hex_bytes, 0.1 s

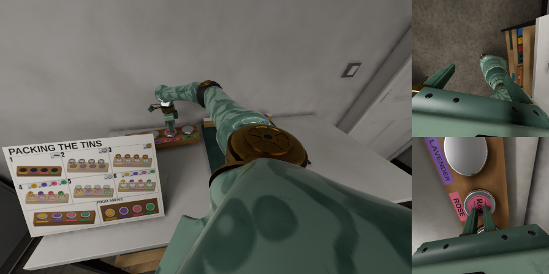R -196 462 636, -1 100 0, -26 -1 97, 14. L -392 207 -272, 0 100 0, 34 0 94, 110. Base. Head -70 39. Camera 536, 0 63 78, 100 0 0

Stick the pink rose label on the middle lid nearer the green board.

800800800800800800E0D800800800800800800000800800800800800
